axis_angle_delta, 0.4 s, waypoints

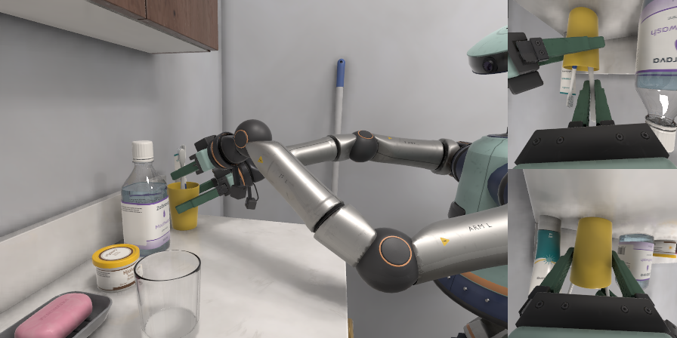R 743 115 58, 81 45 -38, -49 87 0, 68. L 731 140 134, 83 -38 -40, 36 92 -14, 8. Camera 397 789 285, 24 -95 -19, -97 -25 1

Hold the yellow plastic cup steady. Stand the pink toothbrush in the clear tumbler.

right position: 0.0 0.0 0.0; gripper: 5.9
left position: -0.1 0.4 3.8; gripper: 0.0
